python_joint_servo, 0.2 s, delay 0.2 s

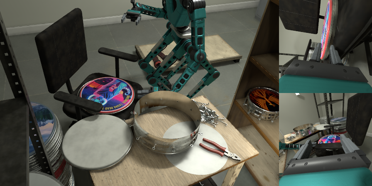R joints -15 16 -3 130 -100 51 -57, 378 -72 779, 53 84 -7, 85 -53 2, 94. L joints -4 26 -4 48 -20 52 127, 435 363 482, 93 -35 -8, -8 3 -100, 29. Torso joints 18. Camera 852 1585 1628, -24 -71 -66, -95 30 3
right.servo_j([-0.256, 0.273, -0.053, 2.263, -1.752, 0.891, -0.998])
right.gripper.move(0.094)
left.servo_j([-0.069, 0.448, -0.064, 0.835, -0.341, 0.906, 2.222])
left.gripper.move(0.029)
torso.move(0.018)

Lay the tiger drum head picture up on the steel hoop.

right.servo_j([-0.256, 0.273, -0.053, 2.263, -1.753, 0.891, -0.998])
left.servo_j([-0.297, 0.456, 0.051, 1.333, -0.272, 0.464, 2.265])
left.gripper.move(0.051)
